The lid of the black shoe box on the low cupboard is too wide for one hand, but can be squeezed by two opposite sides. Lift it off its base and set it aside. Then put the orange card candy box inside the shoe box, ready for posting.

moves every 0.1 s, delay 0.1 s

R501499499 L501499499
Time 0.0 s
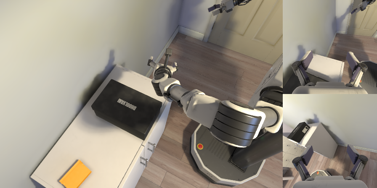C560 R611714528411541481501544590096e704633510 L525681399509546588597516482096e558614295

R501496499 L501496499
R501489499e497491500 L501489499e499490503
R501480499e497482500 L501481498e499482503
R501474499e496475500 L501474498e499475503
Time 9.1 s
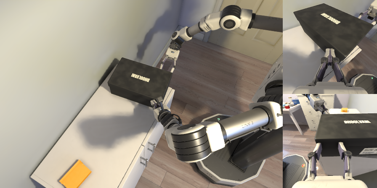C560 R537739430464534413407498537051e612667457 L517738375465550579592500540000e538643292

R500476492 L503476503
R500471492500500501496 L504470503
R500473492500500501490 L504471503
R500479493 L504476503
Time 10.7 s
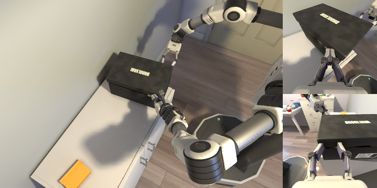C560 R539726432464534413407498537048e612653458 L519726378465550579591500541000e542638286

R533500538 L536498548500503500500
R536500542500500500508 L540499553
R530500533 L534499544
R517500516 L521499526
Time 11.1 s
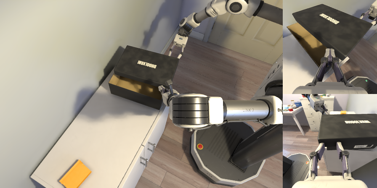C560 R551726448463534413408498538048e618649469 L530725394466550579592500539000e536625327

L509499509
hold
R499499492501500501497
hold
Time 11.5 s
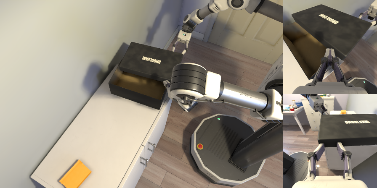C560 R554726451463534413408498539048e619648470 L533725397466550580592500539000e536624332

hold
hold
hold
hold
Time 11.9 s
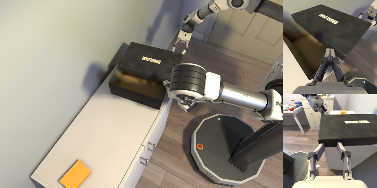C560 R554726452463534414408498539048e619648471 L534725398466550580592500539000e536624332

R502499499500500500500 L501499500500500500500
R502499500
L502499501
L502499501
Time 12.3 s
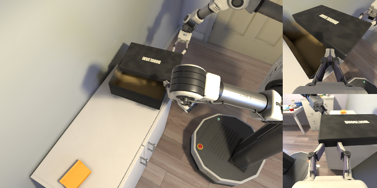C560 R554726452463534414408498539047e619648471 L533725397466550580592500539000e536624332

hold
R500499498
R500499497500498501500 L502499502
R500499496500497501500 L503499503
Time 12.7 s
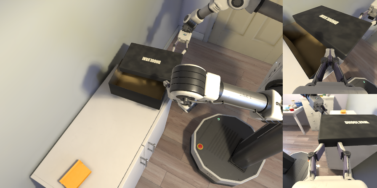C560 R554726452463534414408498539047e619649471 L533725397466550580592500539000e536624332

R500500495 L503499504
R500500495500499501490
hold
hold
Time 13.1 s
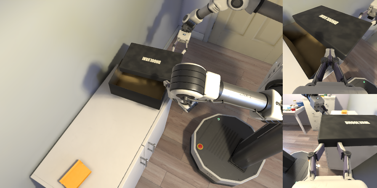C560 R554726452465534413407498537041e619649471 L534725397466550579592500539000e536624332

hold
hold
hold
R503500498 L506499509
R507500504 L511499516
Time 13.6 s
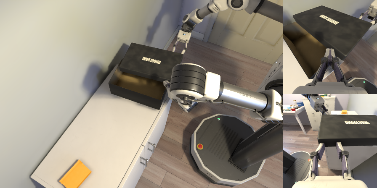C560 R554726452465534413407498537040e619649471 L534725398466550579592500540000e537624333

R515499515 L519499527
R522500524 L525500536
R527500532 L530499543
R529502534 L532501546
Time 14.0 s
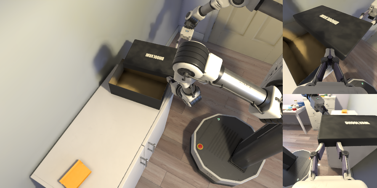C560 R561726462465534413407498537040e624649479 L541725408466551579592500540000e544621360

R528506530 L531506542
R524514522 L527513534501502501500
R517526509501500500500 L519525521
R510537498 L512536510501502500500
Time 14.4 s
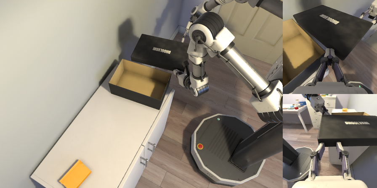C560 R571730474465534413407498537040e630652487 L551730420466550579592501540000e559626389

R503544488 L506544500
R499545481 L502545493
R495539475 L498539487
R491531470 L494530482
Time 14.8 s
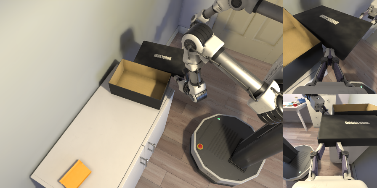C560 R572746471465534413407499537040e629665487 L551746417466550579592500539000e552644389

R486521464 L488519476
R481513458 L485512470
R478508453 L481507465
R476504450 L479505462
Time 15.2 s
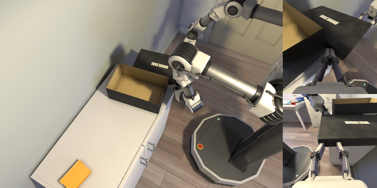C560 R566752460464534413407498537040e624670480 L546752405466550580592500539000e538651370

R476503450 L478503462
R476502450 L478502462
R476503450 L478501462
R476503450 L478501462
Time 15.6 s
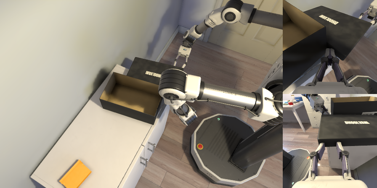C560 R557753444464534413407498538040e617670469 L536753389466550580592500539000e529652339

R477503450 L479502462
R478502451 L479502463
R478502454 L481502466
R479502459 L483501471
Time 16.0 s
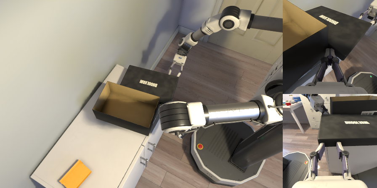C560 R548754428464534413407498538040e613673459 L528754374467550580592499539000e531653309

R485503475500497501500 L490502486500499501500
R490504492500496501500 L498503502500497500500
R493506510500495501500 L503505520500497500500
R494508518499496501500 L504507529499497500500
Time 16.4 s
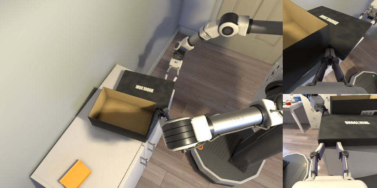C560 R543756426468534412406498534040e613680457 L525756371464550579591500542000e531654307

R494510516 L501509527
R493511508500499501500 L499509520
R495509499 L498508511
R498505494 L500506507
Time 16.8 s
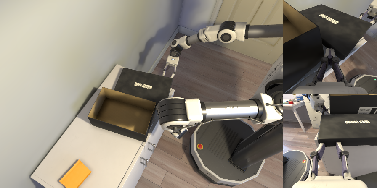C560 R541760433470534411405498531040e619697458 L524759377462550578590500544000e529656322

R501502492
hold
hold
hold
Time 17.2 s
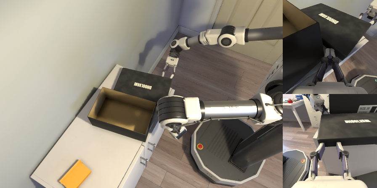C560 R541761433469534411405498532040e620699458 L524760377462550578590500544000e528656324

hold
R502498494501501500500 L502500503
R503499497502502499500 L503499501
R504497504504504498500 L505497497
R507495513506507497500 L509493492500500500500
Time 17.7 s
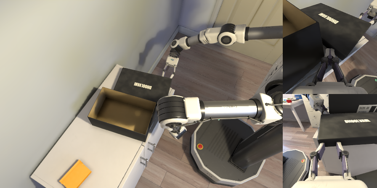C560 R541761433468536412406498533039e618693459 L524760377462550578590500544000e529656323

R510488525507508496500 L514485488501500499500
R513483534508509496540 L517477488501499498500
R515475541508509496540 L516467498502498495500
R516470545508508496540 L510458510504496492500
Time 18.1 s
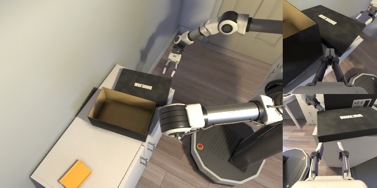C560 R544757443461545420410499543052e616672465 L528754373462550578590498545000e531652309

R516466547508508495534 L500452521505495489500
R516466546507507495500 L489450524506493488500
R513471537506506497500 L475453519505492487500
R510479526504504498500 L464458512505491487500
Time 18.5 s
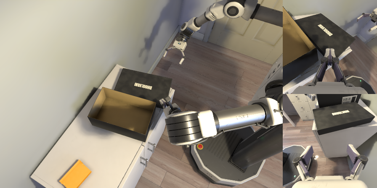C560 R550745460456554429415500553096e619654472 L527737381464551578585483551000e535638302

R505489513503502499500 L453466503504490488500
L447474495503489489500
R501499501 L444481488501488490500
L444485483499487491500
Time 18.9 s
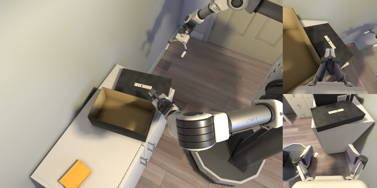C560 R551741465454557432417499555096e620651473 L509725381462554575573468560000e540631295

L444488478498486492500
L445489474497485492500
L446491471496484492500
L447491469495483492540
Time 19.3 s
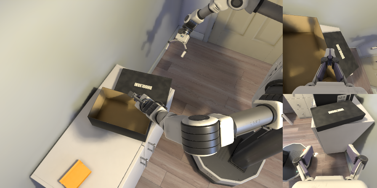C560 R551741465454557432417499555096e620651473 L488721373456560567557461572000e542629293

L449491467494482493540
L450491465494481494540
L451491463493480494540
L452491460492479494540
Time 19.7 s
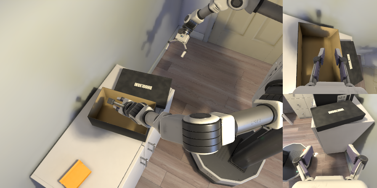C560 R551741465454557432417499555096e620651473 L468718361449569552535462585044e541628296

L453490458490478495540
L455490456489477496520
L457490454489476497500
L461489453489475498500
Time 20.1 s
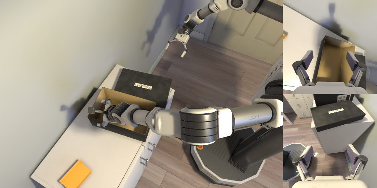C560 R551741465454557432417499555096e620651473 L450715345444577529507470595096e539627302

L465489451488474499500
L470490450488473501500
L475491450487473502500
L480491451487474504500
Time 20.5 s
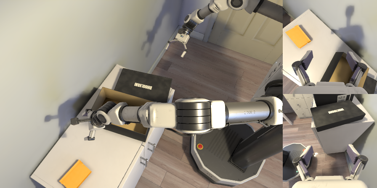C560 R551741465454557432417499555096e620651473 L436711326440580499474483595096e536630310

L485491452486474505500
L490491454486475506500
L494492456486476507500
L497492458487477507500
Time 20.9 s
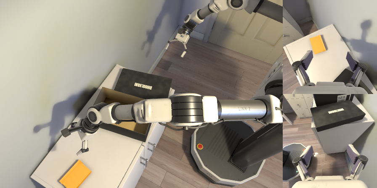C560 R551741465454557432417499555096e620651473 L430708308442574466445495583096e533635316

L499494468489482506500
L501496478492488504500
L502499489495494502500
hold
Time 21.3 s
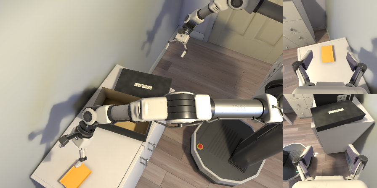C560 R551741465454557432417499555096e620651473 L429706296447565446428499570096e531641319

hold
L503499501499500500500
hold
hold
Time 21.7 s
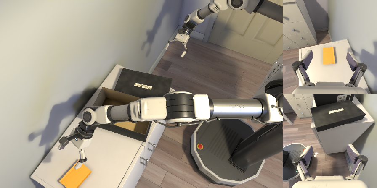C560 R551741465454557432417499555096e620651473 L429706296447564444427500569096e531641320

R502500500 L503499500
R502505500e500510500 L503503500e499510503
R502511500e500517500 L503510500e499517503
R501518500e500524500 L503518500e499525503
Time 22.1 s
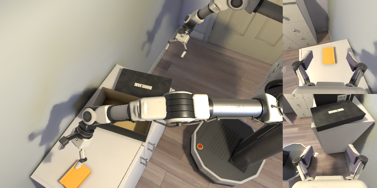C560 R551743465454557432417499555096e620653474 L429707296447564444428500569096e531643320

R501523500e499529500 L502523500e498529504
R501529500e499534501 L502528500e498532505
R502528500e499532501 L503527500e498531505
R502525500e499530501 L503524500e498529504
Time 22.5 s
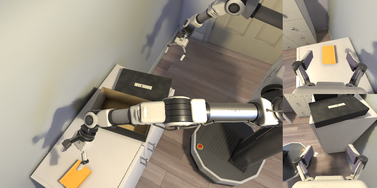C560 R551752465455557432416499555096e620663474 L428717296447564444428500569096e531653320

R502520500e500526500 L503520500e499526503
R502519500e500525500 L503518500e499526503
R501520500e500526500 L503520500e499527503
R501523500e499528500 L503521500e499528503
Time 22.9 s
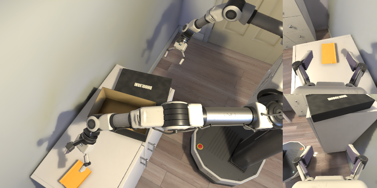C560 R551760465454557432416499555096e620669474 L429725296447564444428500569096e531659320

R501523500e499528500 L503522500e499528503
R502523499e500528500 L503522500e499528503
R502522499e500527500 L503522500e499528503
R502522500e500528500 L503522500e499528503
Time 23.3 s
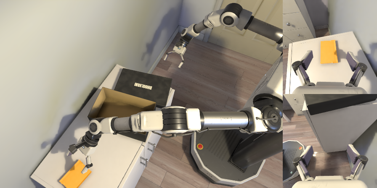C560 R551770465454557432416499555096e620680474 L429735296447564444428500569096e531670320

R501522500e500528500 L503521500e499528503
R501523500e500529500 L503522500e499529503
R501523500e500528500 L502522500e499529503
R502520500e500525500 L503519500e499527503
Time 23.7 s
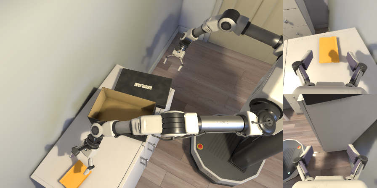C560 R551779465454557432416499555096e620689474 L429744296447564444428500569096e531680320

R502513500e500519500 L502513500e499522502
R502506500 L503505500
hold
hold
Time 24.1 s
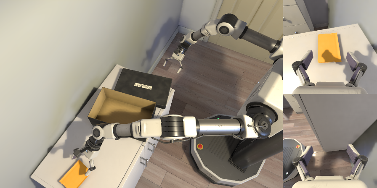C560 R551784465454557432417499555096e620693474 L429749296447564444428500569096e531684320

hold
R501500500
hold
L501500498
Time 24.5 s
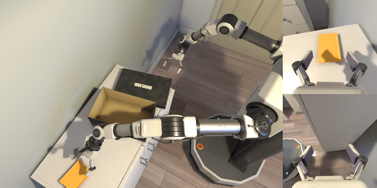C560 R551784465454557432417499555096e620693474 L429749296447564444428500569096e531684320

L498503494
L495509489
L493516486
L493521487
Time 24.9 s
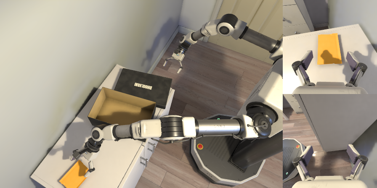C560 R551784465454557432417499555096e620693474 L427751293448564444427501569096e530690320

L496523491
L499520496
L502515499
L503509500
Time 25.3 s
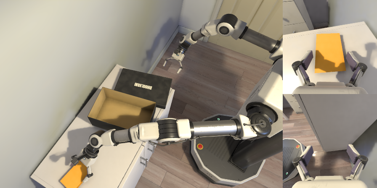C560 R551784465454557432417499555096e620693474 L424760290448564444427501569096e528701322

hold
hold
hold
L503498500500499500485
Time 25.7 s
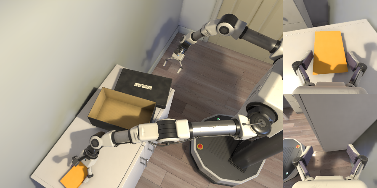C560 R551784465454557432417499555096e620693474 L424762290447564444428500569096e528702322

hold
hold
L504498501500500501497
hold
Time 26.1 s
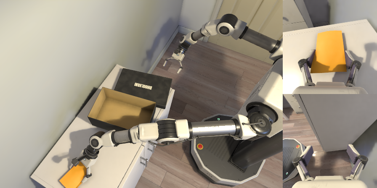C560 R551784465454557432417499555096e620693474 L424761290448564444427500568080e528703323

hold
L503498500
L503495500
L504489500
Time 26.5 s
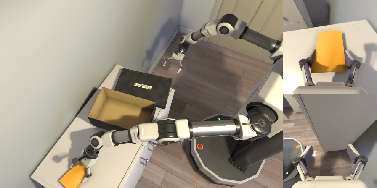C560 R551784465454557432417499555096e620693474 L424761290448564444427500568079e528702323

L504478501
L505470502
L506468504
L506475503
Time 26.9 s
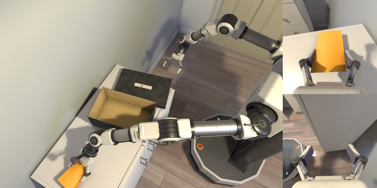C560 R551784465454557432416499555096e620693474 L425752291447564444427500568079e529694321

L505485502
hold
hold
L503499500500500500500
hold
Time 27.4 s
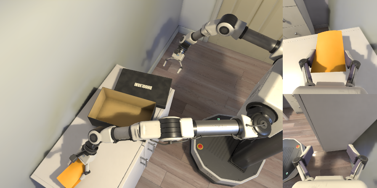C560 R551784465454557432417499555096e620693474 L425749291448564444427500568079e530690320

L504497502500501500500
L505494506500502499500
L508489514501505498500
L512482525501509497500
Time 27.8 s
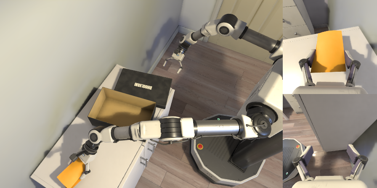C560 R551784465454557432417499555096e620693474 L426748293447565445429501570079e530687320

L517476535502513497500
L521471542502516496500
L525469546502517496500
L528469547502518496500
